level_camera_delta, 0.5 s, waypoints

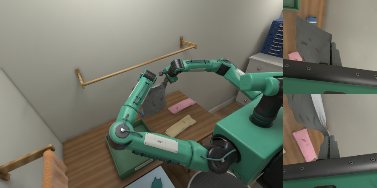R 109 575 907, -29 79 54, -37 -61 70, 2. L -70 576 812, -29 79 54, -36 -61 70, 2. Base. Camera 1730, -8 60 80, 99 13 0

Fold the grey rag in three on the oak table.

R500529522497500498501 L500530521497500498501 B500500500
